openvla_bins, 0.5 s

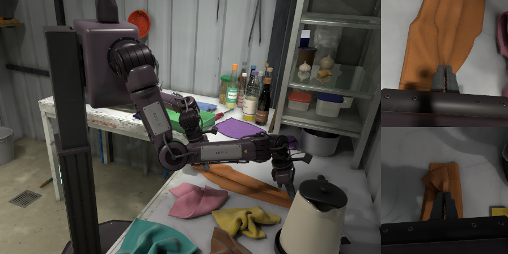R 364 248 1048, 35 91 23, -39 37 -85, 3. L 64 162 1203, 33 91 24, -39 36 -85, 3. Camera 676, 5 -91 -42

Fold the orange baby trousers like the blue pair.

128 128 128 128 128 128 79 128 128 128 128 128 128 79
